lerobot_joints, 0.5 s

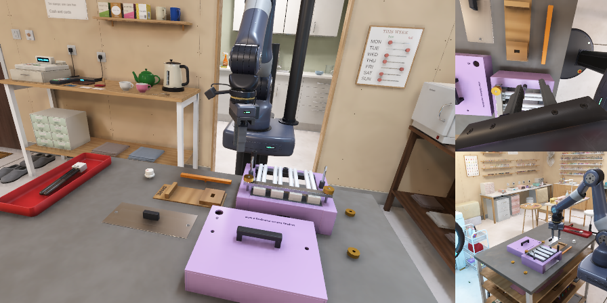R joints 0 25 103 1 51 68, 433 0 1031, 0 1 -100, -93 -37 0, 34. Torso joints 591. Base. Camera 1094 84 1290, -91 -16 -39, -20 98 6
{"j1.pos": 0.4, "j2.pos": 25.4, "j3.pos": 103.3, "j4.pos": 0.5, "j5.pos": 51.3, "j6.pos": 67.8, "grip.pos": 31, "t1.pos": 590.7, "forward.pos": 0.0, "left.pos": 0.0, "turn_left.pos": 0.0}

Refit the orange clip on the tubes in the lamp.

{"j1.pos": 16.3, "j2.pos": 27.2, "j3.pos": 109.0, "j4.pos": 0.4, "j5.pos": 44.2, "j6.pos": 71.1, "grip.pos": 31, "t1.pos": 590.7, "forward.pos": 0.0, "left.pos": 0.0, "turn_left.pos": 0.0}
